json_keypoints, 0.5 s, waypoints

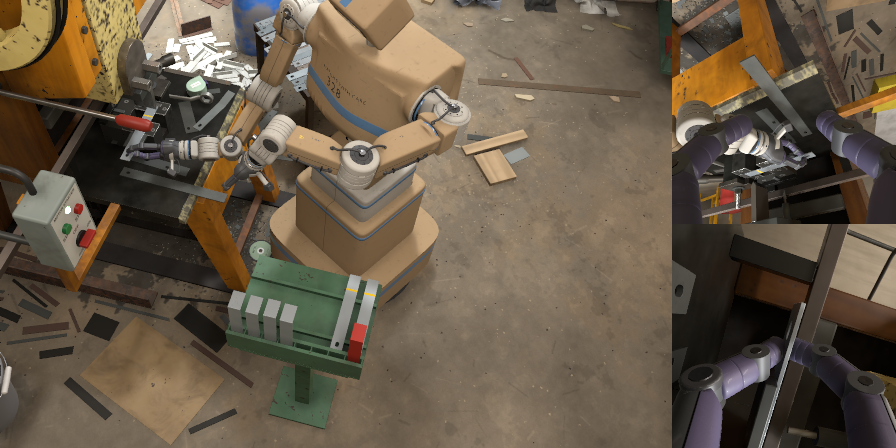R 561 -458 28, 77 -63 0, 17 20 96, 0, tips 0 -6 145, 0 7 145. L 462 -66 176, 14 -45 -88, 99 11 10, 46, tips 0 32 146, 0 -31 146. Base. Camera 1111 885 1655, -42 -37 -83, -71 70 5
{"right": {"points": [468.2, -382.4, 28.1, 559.4, -460.5, 18.7, 562.7, -456.4, 38.0], "thumb": [0.0, -5.6, 144.6], "index": [0.0, 7.4, 145.3]}, "left": {"points": [445.3, -11.6, 281.7, 494.2, -61.9, 178.9, 429.2, -69.2, 172.6], "thumb": [0.0, 31.6, 146.5], "index": [0.0, -30.8, 146.5]}, "base": [0.0, 0.0, 0.000]}

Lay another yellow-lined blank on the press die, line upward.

{"right": {"points": [468.2, -382.8, 28.9, 558.5, -462.0, 14.1, 563.7, -455.6, 44.0], "thumb": [0.0, -15.1, 145.2], "index": [0.0, 15.3, 145.4]}, "left": {"points": [444.3, -11.1, 282.4, 493.3, -61.4, 179.6, 428.0, -68.7, 173.3], "index": [0.0, -30.5, 146.9]}}
